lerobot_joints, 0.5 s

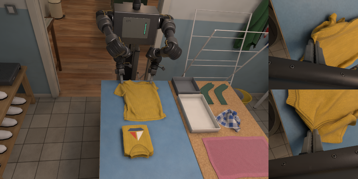R joints 87 -11 -139 136 -76 -57 146, 350 -101 850, 43 14 -89, 89 9 45, 2. L joints 88 -3 -144 140 -71 -63 131, 350 151 850, 43 -14 -89, 87 -22 45, 2. Torso joints 780. Base. Camera 1522 -244 1889, -71 16 -68, 11 99 11
{"right_j1.pos": 87.5, "right_j2.pos": -10.6, "right_j3.pos": -139.2, "right_j4.pos": 135.8, "right_j5.pos": -76.3, "right_j6.pos": -56.8, "right_j7.pos": 145.6, "right_grip.pos": 2, "left_j1.pos": 88.0, "left_j2.pos": -2.9, "left_j3.pos": -144.0, "left_j4.pos": 139.7, "left_j5.pos": -71.1, "left_j6.pos": -63.4, "left_j7.pos": 131.2, "left_grip.pos": 2, "t1.pos": 780.1, "forward.pos": 0.0, "left.pos": 0.0, "turn_left.pos": 0.0}

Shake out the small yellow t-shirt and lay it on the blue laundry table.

{"right_j1.pos": 87.5, "right_j2.pos": -11.0, "right_j3.pos": -139.5, "right_j4.pos": 135.8, "right_j5.pos": -76.7, "right_j6.pos": -56.9, "right_j7.pos": 146.4, "right_grip.pos": 3, "left_j1.pos": 87.9, "left_j2.pos": -3.7, "left_j3.pos": -144.5, "left_j4.pos": 139.7, "left_j5.pos": -71.8, "left_j6.pos": -63.6, "left_j7.pos": 133.3, "left_grip.pos": 1, "t1.pos": 780.4, "forward.pos": 0.0, "left.pos": 0.0, "turn_left.pos": 0.0}
